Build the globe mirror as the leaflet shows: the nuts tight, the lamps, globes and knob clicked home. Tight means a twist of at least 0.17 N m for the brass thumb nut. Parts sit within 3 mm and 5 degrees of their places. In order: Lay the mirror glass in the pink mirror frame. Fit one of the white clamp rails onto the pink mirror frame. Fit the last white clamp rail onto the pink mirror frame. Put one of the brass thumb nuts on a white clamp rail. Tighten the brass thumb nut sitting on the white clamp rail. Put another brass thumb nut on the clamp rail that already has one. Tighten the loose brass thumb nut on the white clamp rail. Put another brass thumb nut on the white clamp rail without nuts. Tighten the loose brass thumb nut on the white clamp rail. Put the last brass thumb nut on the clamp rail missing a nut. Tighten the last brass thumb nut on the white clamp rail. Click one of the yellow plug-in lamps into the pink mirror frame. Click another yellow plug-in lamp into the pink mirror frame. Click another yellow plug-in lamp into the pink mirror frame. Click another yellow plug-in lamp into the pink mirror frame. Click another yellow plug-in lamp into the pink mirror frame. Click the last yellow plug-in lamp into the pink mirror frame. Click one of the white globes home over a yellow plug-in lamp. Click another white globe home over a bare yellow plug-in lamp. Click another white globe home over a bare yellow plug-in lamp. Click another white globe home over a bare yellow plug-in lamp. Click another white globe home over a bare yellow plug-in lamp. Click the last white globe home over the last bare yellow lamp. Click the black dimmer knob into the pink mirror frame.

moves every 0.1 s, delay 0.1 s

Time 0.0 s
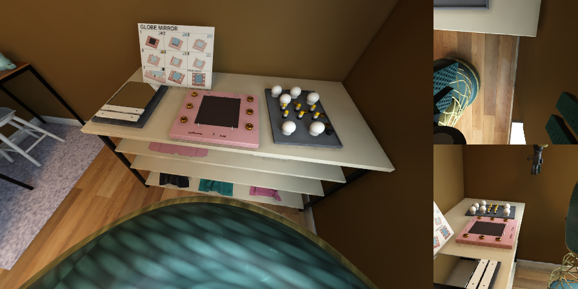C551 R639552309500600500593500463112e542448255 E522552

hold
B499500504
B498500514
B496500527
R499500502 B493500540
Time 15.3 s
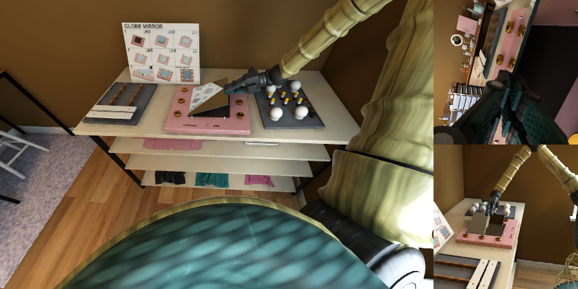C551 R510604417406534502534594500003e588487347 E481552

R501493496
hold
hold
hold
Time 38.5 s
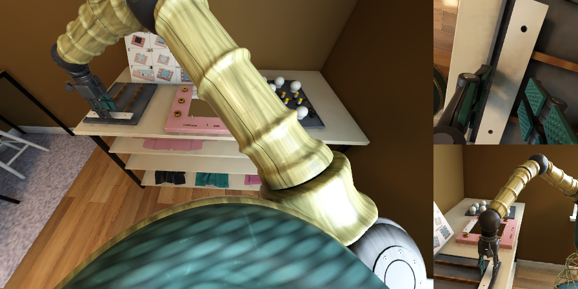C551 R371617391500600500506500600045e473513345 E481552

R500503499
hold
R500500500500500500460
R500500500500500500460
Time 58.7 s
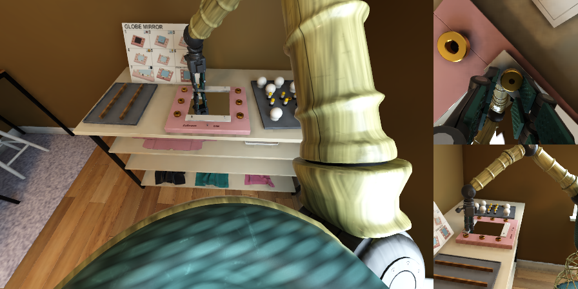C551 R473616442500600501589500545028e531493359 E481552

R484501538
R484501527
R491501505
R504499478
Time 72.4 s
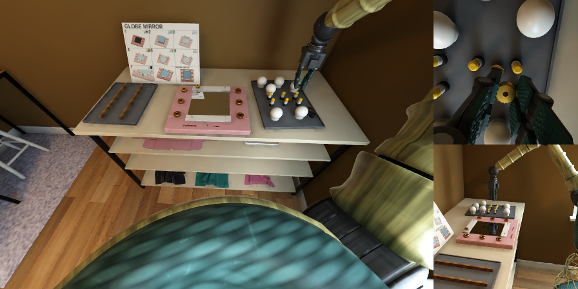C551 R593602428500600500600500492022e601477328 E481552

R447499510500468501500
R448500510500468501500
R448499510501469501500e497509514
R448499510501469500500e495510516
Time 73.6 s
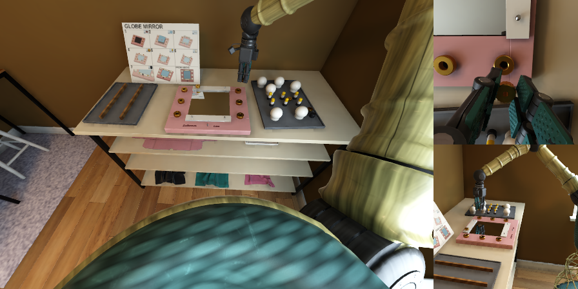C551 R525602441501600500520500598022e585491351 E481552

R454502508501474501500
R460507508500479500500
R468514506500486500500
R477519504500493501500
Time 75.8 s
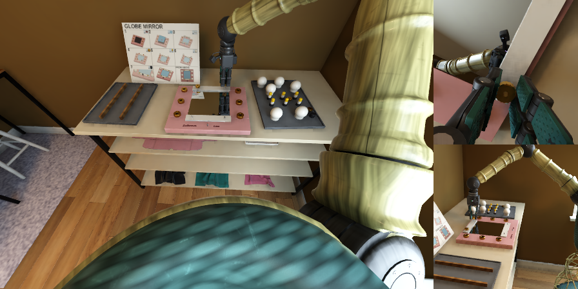C551 R508611445500600500486500599022e576499361 E481552

R499504500500543500500
R498503499500552500500
R499502499500554500500e472485494
R500503499499555500500
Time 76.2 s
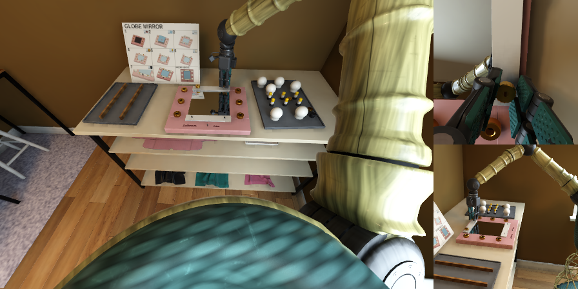C551 R508613445500600501548500588022e565493359 E481552

R500504499499551500500
R500502499500532500500
hold
R500500498
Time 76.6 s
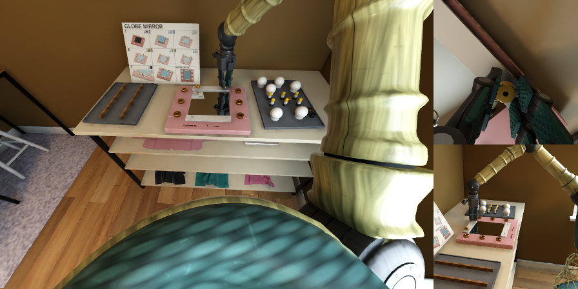C551 R508614445500600501589500545022e556489357 E481552

R500500498499500500500
hold
R499500498499499500510
R499500498499499500506
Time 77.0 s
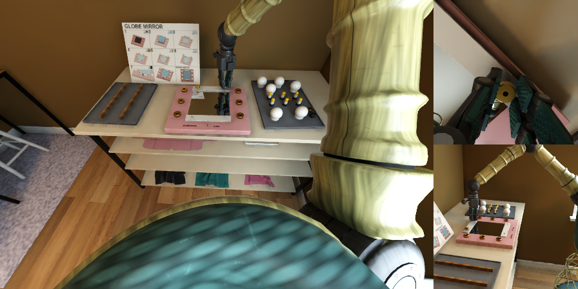C551 R508614445500600501590500544022e556489357 E481552

hold
hold
R501500499
R506503491
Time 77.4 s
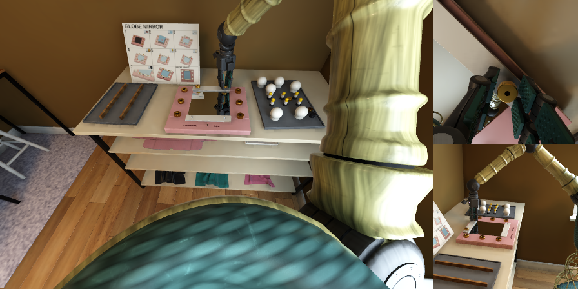C551 R508615445500600500589500545028e556489357 E481552

R510504487
R500502508
R486501531
R483501528
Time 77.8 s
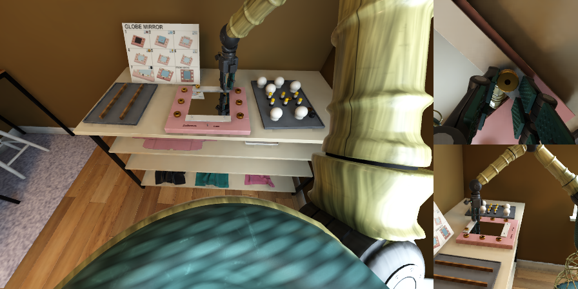C551 R509616446499600500589501545028e555492360 E481552

R490500505
R504497478e508487489
R515498463e518478481
R516499473e516484485
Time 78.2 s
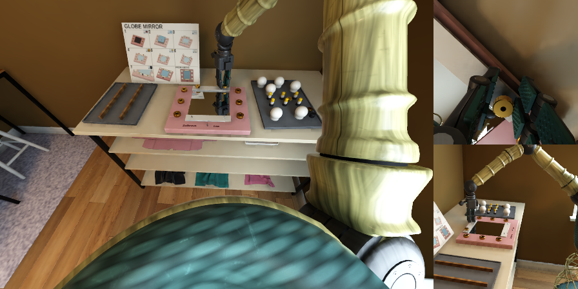C551 R508616445500600500589500545028e557488356 E481552

R509499495e508497497
R495500522e495513511
R484501536e484522520
R483501526e484517515
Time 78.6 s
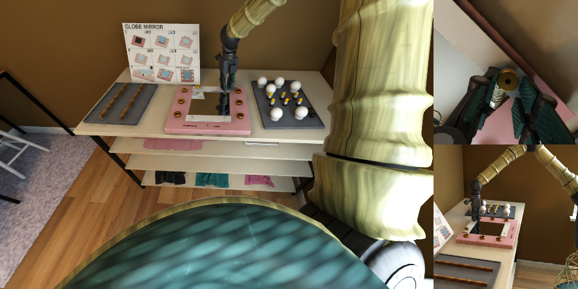C551 R509616446499600500589501545028e556492359 E481552

R490501504e492503503
R504498478e506487489
R515498463501500500500e516477480
R516498473
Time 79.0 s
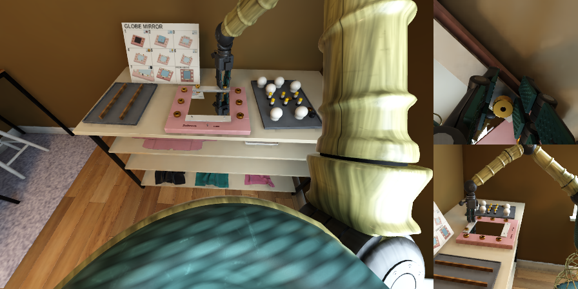C551 R507616444500600500589500545028e557488356 E481552

R510499495
R495501522
R484501536
R483501527
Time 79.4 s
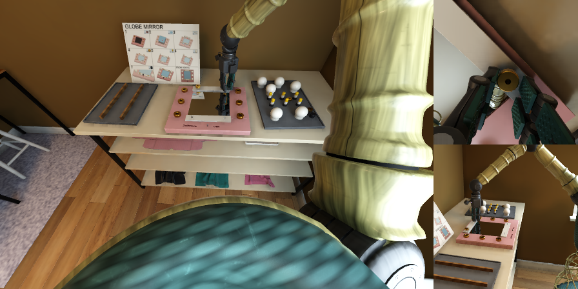C551 R510616444499600500589500545028e558489357 E481552

R490500505
R504499478
R516499463
R517499473
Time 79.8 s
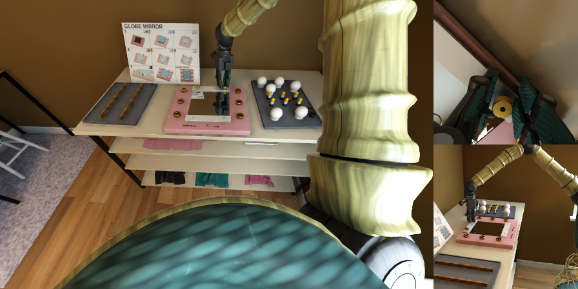C551 R506616447500600500589500545028e554491358 E481552

R509499496
R495500523e497514512
R484500536e487524521
R484500527
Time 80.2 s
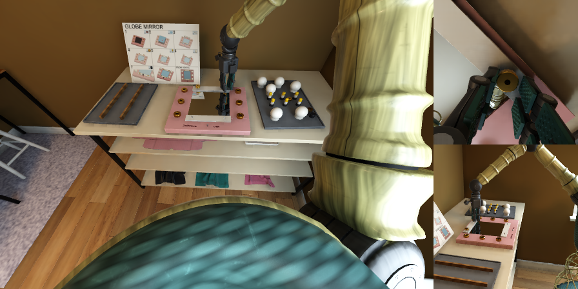C551 R510616444499600500589500545029e557489357 E481552

R490500505
R504499478
R516499463
R516499473
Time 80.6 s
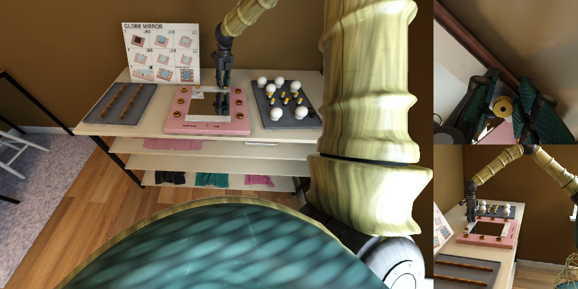C551 R507616447500600500589500545029e555491358 E481552

R509499495
R495500522
R484500537
R483500528
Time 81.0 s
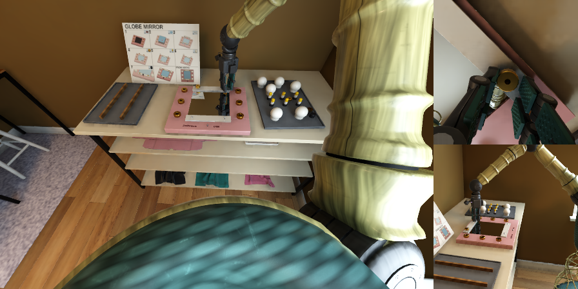C551 R509616446499600500589501545028e555492359 E481552

R490500505
R504498478e508487489
R516498463e519478481
R516499473
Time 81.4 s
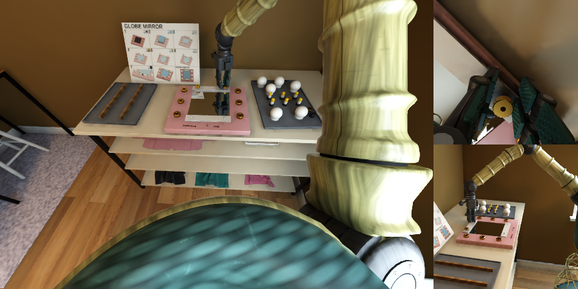C551 R507616445500600500589500545028e557488356 E481552

R510499495
R495501522
R484501537
R483501527
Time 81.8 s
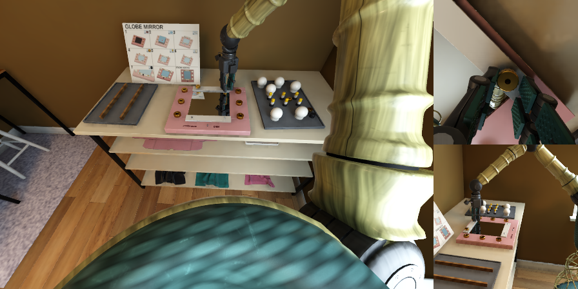C551 R509616446499600500589500545028e555492359 E481552

R490500504
R504499478
R516499463
R517498473
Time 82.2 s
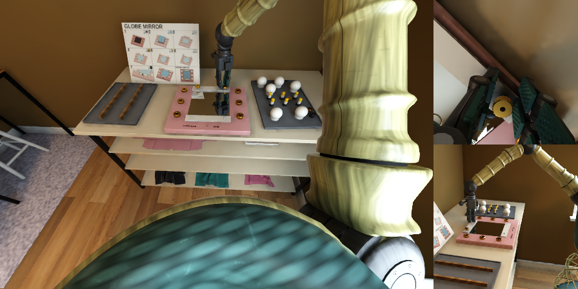C551 R506616447500600500589500545028e554491358 E481552

R509498495e510498497
R495500522e497514512
R484501537e485523520
R483500527e484517515
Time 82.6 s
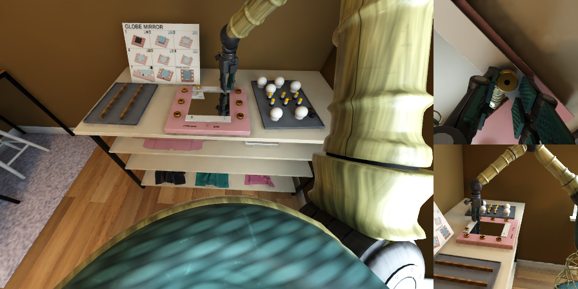C551 R510616444499600500589501545029e558489357 E481552

R490500505
R505499478
R516499463
R516499473
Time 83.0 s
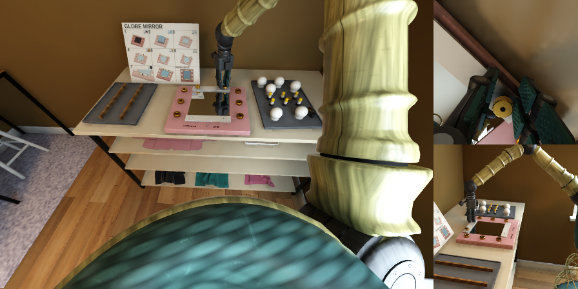C551 R508616444500600500589500545028e557488356 E481552

R509499495
R495500522
R484501537
R483500527
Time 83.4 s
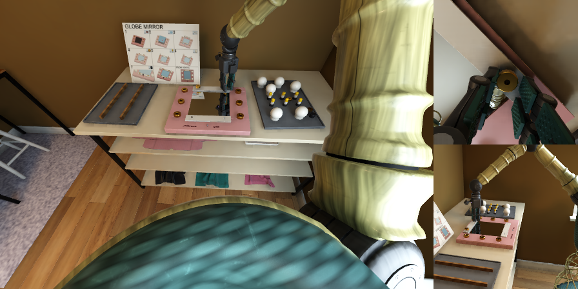C551 R509616446499600500589500545028e555492359 E481552

R490500505
R504498478e508488490
R516499463
R516499473
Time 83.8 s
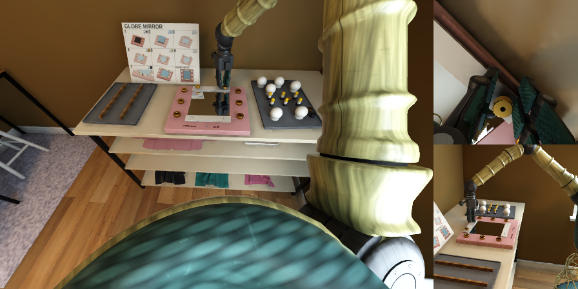C551 R507616447500600500589500545029e555491358 E481552

R509499495
R495500523
R484501537
R483500527
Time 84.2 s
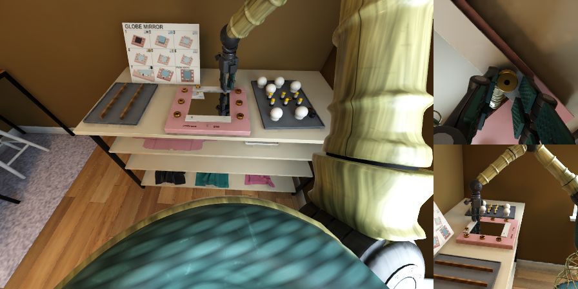C551 R510616444499600500589500545029e558489357 E481552

R491500504
R504499478
R514499465
R509499482e512490491
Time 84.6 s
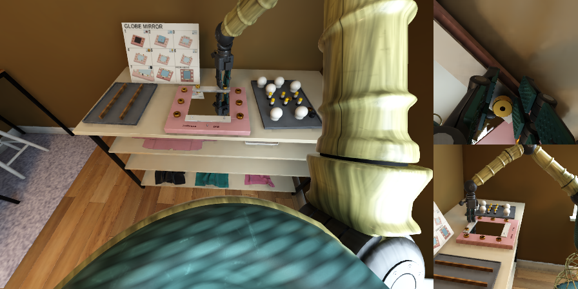C551 R506616447500600500589500545029e554491358 E481552

R499499507
R496501514
hold
hold
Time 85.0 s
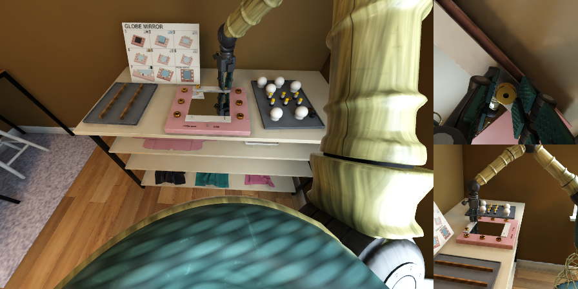C552 R508617445500600500589500545028e556490357 E481552

hold
R500500499
R501500497500500500488
hold
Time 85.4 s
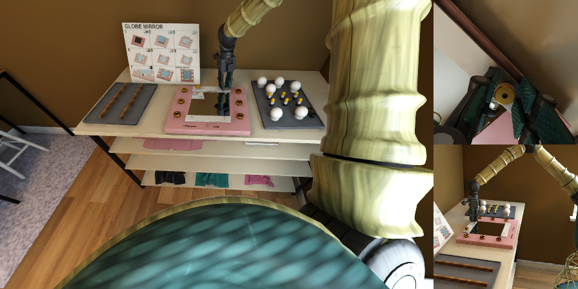C551 R508616445500600500589500545028e557490357 E481552

hold
hold
R500499499500503500500
R500500499500521500500
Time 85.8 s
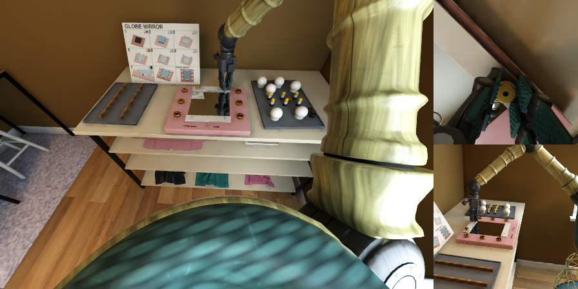C551 R508616444500600500590500545021e556489357 E481552

R499500499500540500500
R499500499499549500500
R499499499499550500500
R499500499499551500500e465494492
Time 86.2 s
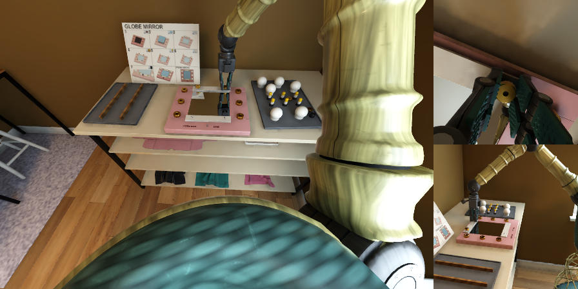C551 R509616444499600500600501498021e547487355 E481552

R499500499500552499500
R499500499500552499500
R499500499499552500500
R499500499499551500500e464501493
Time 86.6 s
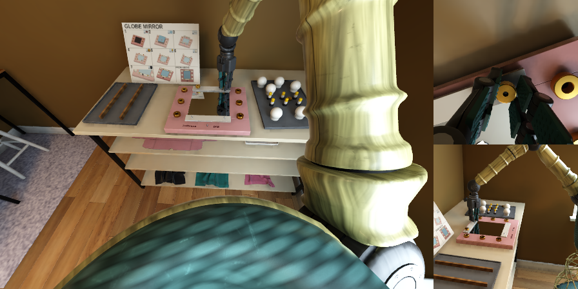C551 R509616444500600500571501429021e532484352 E481552

R499500499500547500500
R499500499500530499500
hold
hold
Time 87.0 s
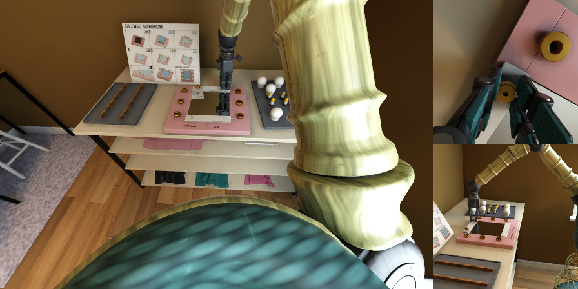C551 R509616445500600500515500401022e518485349 E481552

hold
R499499499500500500512
hold
hold
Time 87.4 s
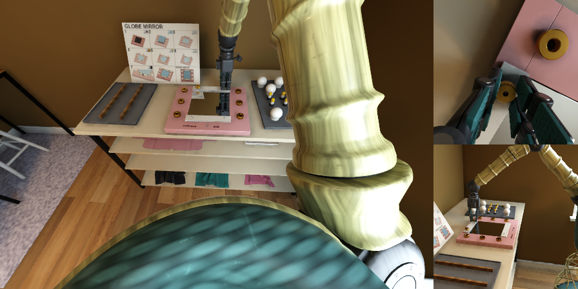C551 R508616444500600500514500401033e518485349 E481552

R500500500
R500494500
R500482500
R505470497500498500500
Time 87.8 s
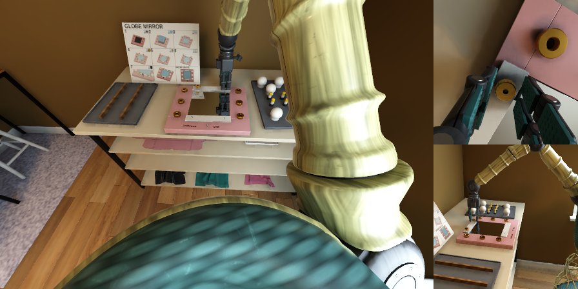C551 R508613444500600500514500401034e518483347 E481552

R516465493500494500500
R529472489500490500496
R541486485500485500500
R547497483499482500500e547485492
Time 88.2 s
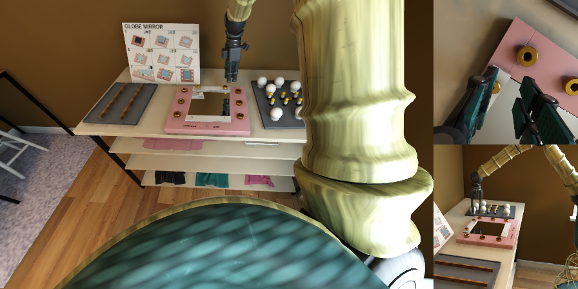C551 R520601440500600501529501404030e529475341 E481552

R549501482499481500500
R549500482500481500500
R548499481500482500500
R548500481500482499500
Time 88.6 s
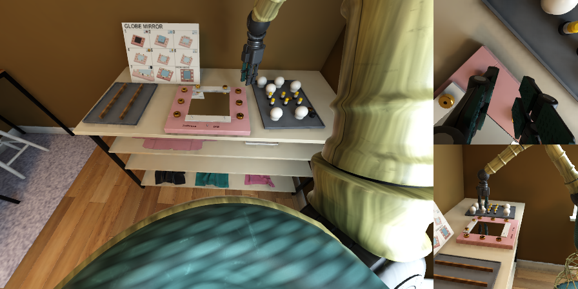C551 R539601433499600500552501414030e545471338 E481552

R549501482500481499500
R549500482500481499500
R549499481500481500500
R549499481500482500500e549499484
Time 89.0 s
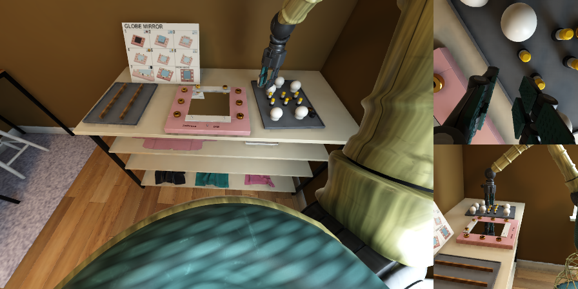C551 R560602425500600501574501432030e564468333 E481552

R548500482500482499500e548501483
R549500482500482499500
R548500481499481499500
R548500481499481499500
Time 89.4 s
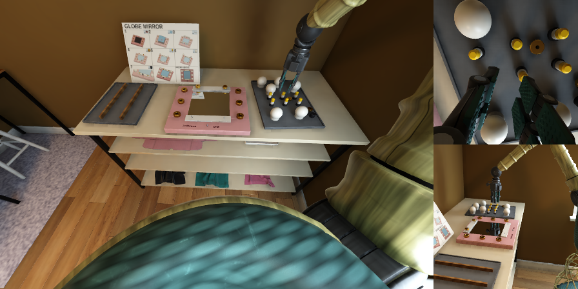C551 R582602417499600501589501455030e586468324 E481552

R548500482500482499500
R548501482500483499500
R547504482500484499500e531506482
R539508485500488499500e513502491
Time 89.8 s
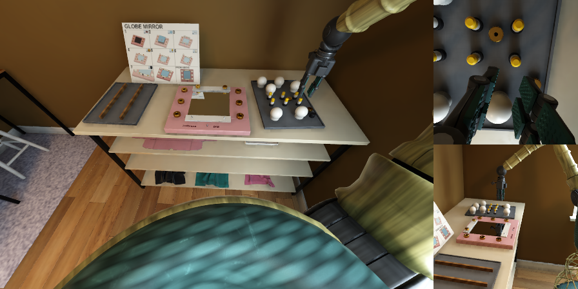C551 R605603408499600500599501484030e608471313 E481552

R528511489500494499500e496499501
R516509494500498499500e491498505
R506504497e494499504
R501500499e497499503
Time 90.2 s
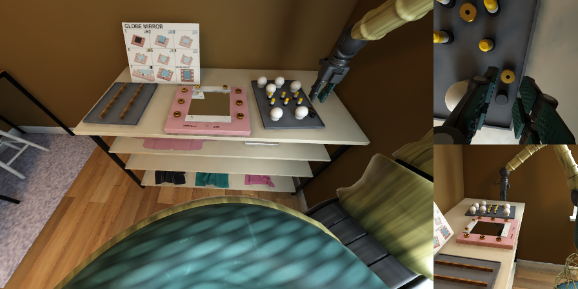C551 R614606405500600501599500490030e607471313 E481552

Re498499502
hold
hold
R500508500e492501509
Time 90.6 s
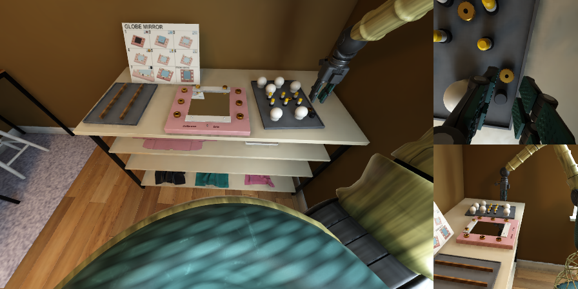C551 R614606405500600500599500490030e607471314 E481552

R500517501e487503517
R500524502e492507519
R500526501e499511517
R500524500
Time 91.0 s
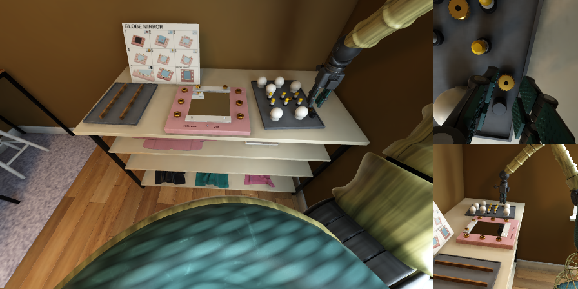C551 R614616406500600500599500490030e603473321 E481552

R499519500
R499511500
R500504500500500500470
R500501500
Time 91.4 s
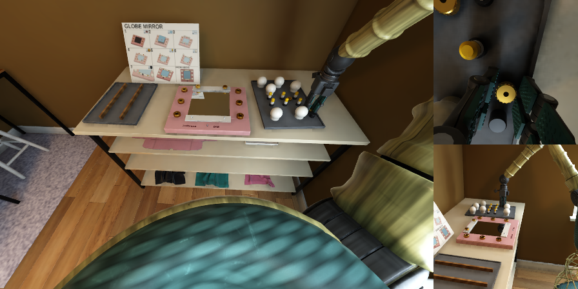C551 R614621406500600500599500490029e604476324 E481552

hold
hold
R499498499
R499488499
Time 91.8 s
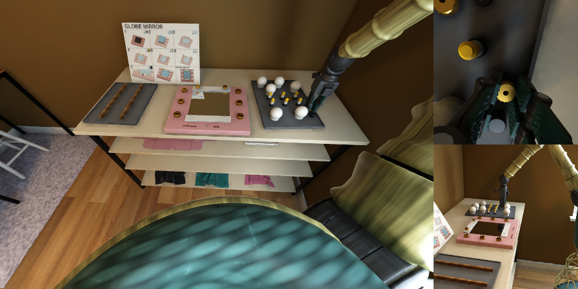C551 R614621406500600500599500490019e604476324 E481552

R499475500
R498461499500499500500
R493455498500496500500
R478465495500489500500
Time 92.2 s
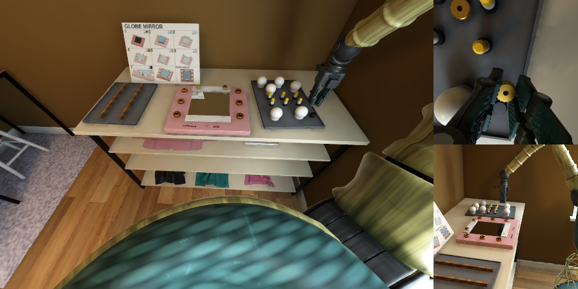C551 R613607406500600501600500492019e602469316 E481552

R462481492500482500500e495489485
R453493491499478500500e495493491
R449498490499476500500e495495495
R448500490500475500500e496496496
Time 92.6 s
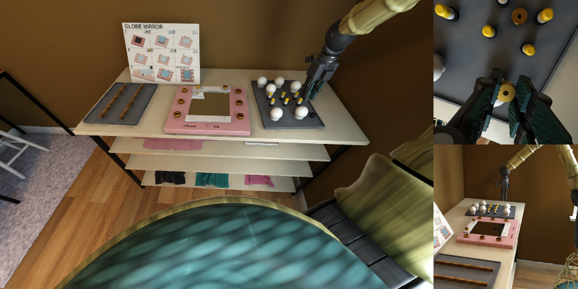C551 R597602402500600500598500518019e599466312 E481552

R448499490501475500500
R449499489500475501500
R449499489500475501500
R448500490500475501500
